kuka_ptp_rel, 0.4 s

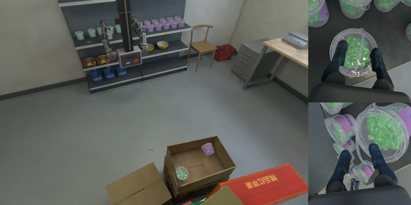R joints 152 10 26 54 13 -58 -122, 553 -152 1001, 62 35 -70, -61 -35 -71, 34. L joints 149 10 37 50 34 -58 -49, 550 149 996, 60 -35 -72, -50 -87 0, 42. Torso joints 159. Base. Camera -1928 428 1944, 64 -26 -72, -38 -93 0

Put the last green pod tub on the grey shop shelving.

R: PTP_REL {A1 2.09, A2 1.25, A3 -0.24, A4 3.13, A5 0.18, A6 0.77, A7 -0.23}
L: PTP_REL {A1 1.13, A2 0.21, A3 -0.40, A4 0.11, A5 0.33, A6 -1.04, A7 -0.18}
L: GRIP(44.0)
